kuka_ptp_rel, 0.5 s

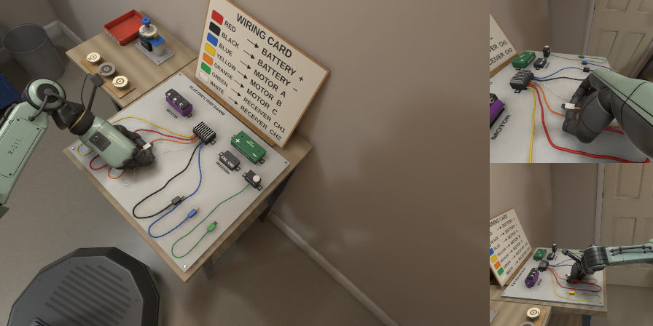R joints -12 5 90 -47 -98 135, 549 -82 2, 46 -23 -86, -46 -89 -1, 1, tips 23 40 129, 24 68 131, 8 53 82, -13 50 72. Torso joints 713. Base. Camera 315 -431 717, 42 12 -90, 45 -89 9

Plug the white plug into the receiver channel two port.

PTP_REL {A1 -0.04, A2 -0.09, A3 2.19, A4 -0.21, A5 -1.43, A6 -1.49}
GRIP(0.0)
